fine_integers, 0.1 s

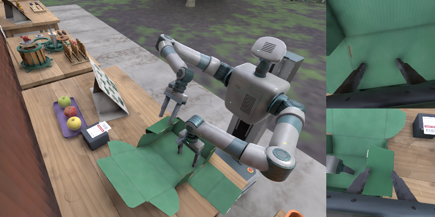R 603 -138 157, 49 12 -86, 11 -99 -7, 66. L 589 59 15, 0 0 -100, 14 -99 0, 96. Base. Camera 1055 445 868, -45 -61 -66, -83 56 5
60293,-13757,15733,-29413,-1385,-7786,6557,58859,5927,1487,-31341,-2135,-48,9551,0,0,0

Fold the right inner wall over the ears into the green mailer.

61601,-13698,18624,-30599,-1738,-5016,6415,58941,5954,475,-31349,-2155,-37,9574,7,-1,-1
